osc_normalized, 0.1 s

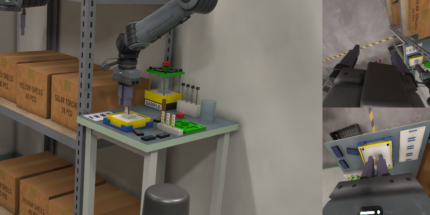R 186 -124 868, 0 0 -100, 86 51 0, 16. L 392 279 1072, 0 0 -100, 0 -100 0, 94. Base. Camera -1610 219 1339, 94 -25 -25, -24 -97 8

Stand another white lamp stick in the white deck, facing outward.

[0.000, 0.000, 0.000, 0.000, 0.000, 0.000, 0.66, 0.000, 0.000, 0.000, 0.000, 0.000, 0.000, -1.00, 0.000, 0.000, 0.000]
